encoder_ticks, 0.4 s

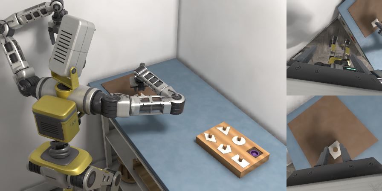R joints 77 60 -76 121 -111 68 33, 467 -177 65, 46 26 -85, 50 -87 0, 34. L joints 162 37 -112 98 -32 107 -121, 281 160 378, 0 0 -100, 0 -100 0, 110. Torso joints 296. Base. Camera -1077 -863 1214, 75 32 -58, 39 -92 -1
2924,2732,1180,3430,784,2824,2421,34,3891,2469,773,3166,1687,3270,673,110,296,0,0,2048

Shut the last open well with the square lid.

2906,2736,1173,3429,764,2807,2422,34,3891,2469,773,3166,1687,3270,673,110,296,0,0,2048
